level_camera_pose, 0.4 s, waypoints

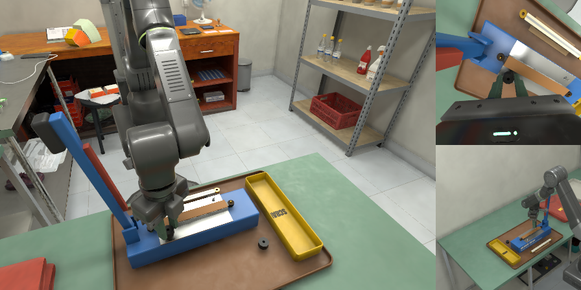R -114 476 335, 0 100 0, 57 0 82, 25. Base. Camera 573, 0 59 80, 100 1 0
R471619334500600500557500582025 B500500500

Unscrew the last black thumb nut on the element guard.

R471619334500600500593500537040
